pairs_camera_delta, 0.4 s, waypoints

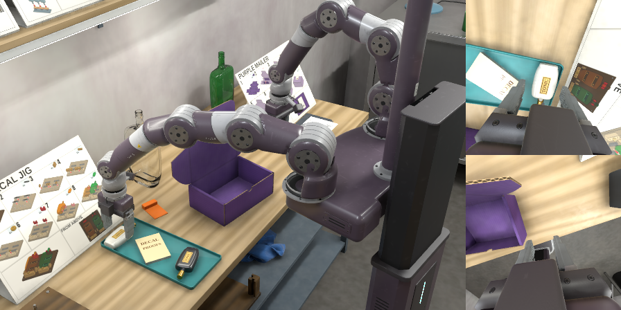R 152 -71 1841, 1 84 54, 68 -40 62, 41. L -337 216 1631, -3 84 54, -86 -30 42, 72. Base. Camera 1882, -1 -85 -53

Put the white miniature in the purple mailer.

R: position x=+0 y=+0 z=+0 | L: position x=+4 y=+25 z=+16 rotation rx=+0.0 ry=+0.6 rz=+0.9 grip=-1 | base forward=+0 left=+0 turn_left=+0.0
